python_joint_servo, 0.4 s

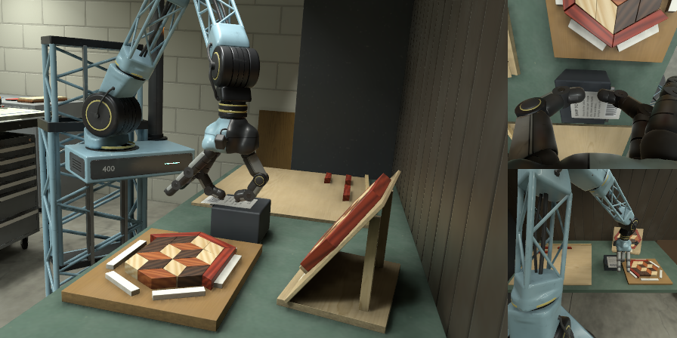R joints -33 27 -38 111 22 49 126, 656 26 95, 0 0 -100, -79 -61 0, 19, tips 0 -24 158, 30 124 158, 0 18 160, -30 124 158. Torso joints 455. Base. Camera 1388 -508 361, -76 62 -21, 62 78 6
arm.servo_j([-0.570, 0.473, -0.659, 1.937, 0.383, 0.855, 2.195])
arm.gripper.move(0.019)
arm.move_thumb(0.000, -0.024, 0.158)
arm.move_index(0.030, 0.124, 0.158)
arm.move_middle(0.000, 0.018, 0.160)
arm.move_ring(-0.030, 0.124, 0.158)
torso.move(0.455)
base.move(0.000, 0.000, 0.000)

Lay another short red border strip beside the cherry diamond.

arm.servo_j([-0.777, 0.430, -0.653, 1.985, 0.357, 0.840, 2.412])
arm.gripper.move(0.018)
arm.move_thumb(0.000, -0.022, 0.158)
arm.move_index(0.030, 0.125, 0.156)
arm.move_middle(0.000, 0.019, 0.160)
arm.move_ring(-0.030, 0.126, 0.156)
